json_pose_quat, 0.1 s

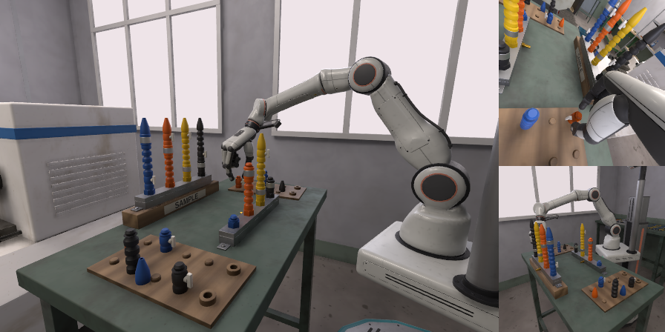R 662 212 878, 0 0 -100, 13 99 0, 20, tips 21 38 176, 21 96 178, 9 62 105, -14 57 94, -30 55 84. Base. Camera -70 804 1108, 73 -65 -20, -66 -75 1
{"arm": {"position": [0.662, 0.212, 0.878], "rotation": [0.001, 0.065, 0.998, -0.002], "gripper": 0.020, "thumb": [0.021, 0.038, 0.176], "index": [0.021, 0.096, 0.178], "middle": [0.009, 0.062, 0.105], "ring": [-0.014, 0.057, 0.094], "little": [-0.030, 0.055, 0.084]}, "base": [0.000, 0.000, 0.000]}

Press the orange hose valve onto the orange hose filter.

{"arm": {"position": [0.662, 0.212, 0.866], "rotation": [0.000, 0.065, 0.998, -0.003], "gripper": 0.014, "thumb": [0.021, 0.041, 0.176], "index": [0.021, 0.092, 0.178], "middle": [0.009, 0.063, 0.104], "ring": [-0.014, 0.057, 0.093], "little": [-0.030, 0.056, 0.084]}}
